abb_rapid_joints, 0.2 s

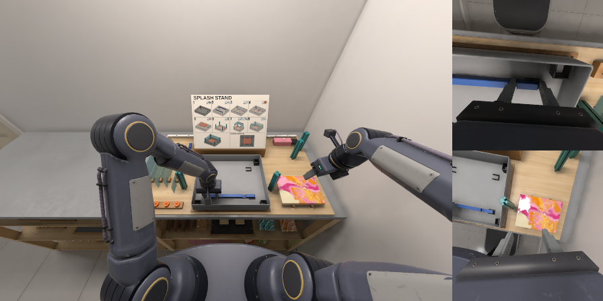R joints 10 -7 -4 114 -15 56 -25, 368 -331 261, 25 7 -97, 26 -96 0, 60. L joints -21 45 -1 115 -40 31 -125, 395 76 34, 4 0 -100, 1 100 0, 50. Torso joints 578. Base. Head 0 47. Camera 52 -1 731, 68 0 -73, 0 -100 0
T_ROB_R: MoveAbsJ [9.9,-6.8,-4.0,113.7,-14.6,55.7,-25.3], vmax, fine, tool0;
T_ROB_R: g_MoveTo 60.3;
T_ROB_L: MoveAbsJ [-20.5,44.8,-1.3,115.4,-39.7,30.6,-125.1], vmax, fine, tool0;
T_ROB_L: g_MoveTo 49.6;
Set_torso [577.8];
Set_base [0.0,0.0,0.0];
Set_head [0.0,47.0];

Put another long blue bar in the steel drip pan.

T_ROB_L: MoveAbsJ [-20.0,41.7,0.5,115.3,-38.1,34.0,-126.6], vmax, fine, tool0;
Set_base [-0.1,0.0,0.0];
